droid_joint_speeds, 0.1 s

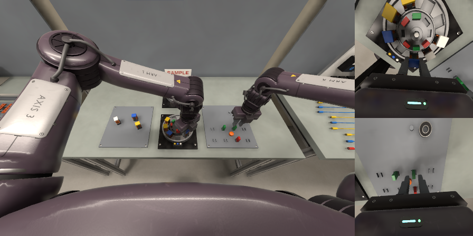R joints 108 57 -128 101 -67 5 -48, 466 -324 59, 0 -1 -100, 0 -100 1, 23. L joints 102 2 -114 94 -65 10 42, 416 -47 69, 0 0 -100, 64 -77 0, 25. Torso joints 779. Base. Head 0 55. Camera 128 -3 611, 56 0 -83, 0 -100 0

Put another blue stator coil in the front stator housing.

[-0.11, -0.03, -0.01, -0.07, 0.09, -0.03, 0.02, 0.79, -0.05, -0.02, -0.05, -0.04, 0.04, -0.03, -0.07, 1.00, 0.000, 0.000, 0.000, 0.00, 0.00, 0.00]
